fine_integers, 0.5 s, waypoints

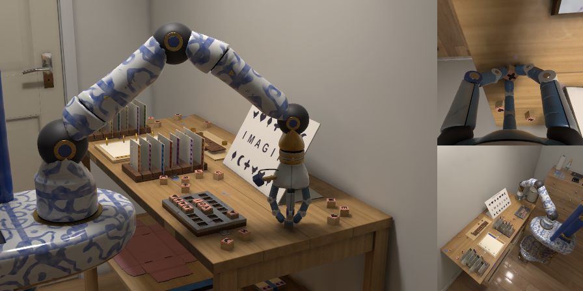R 545 -206 25, 0 0 -100, 54 84 0, 18, tips 0 -15 145, 18 8 146, -16 7 146. Base. Camera -287 -1390 679, 45 84 -31, 88 -47 0
54502,-20620,2520,-8916,-30091,58,1809,0,-1455,14497,1755,819,14585,-1573,699,14576,0,0,0

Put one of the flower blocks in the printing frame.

48201,-16120,7414,-5976,-30777,-41,312,0,-1013,14307,553,523,14084,-483,303,14075,2,-35,0
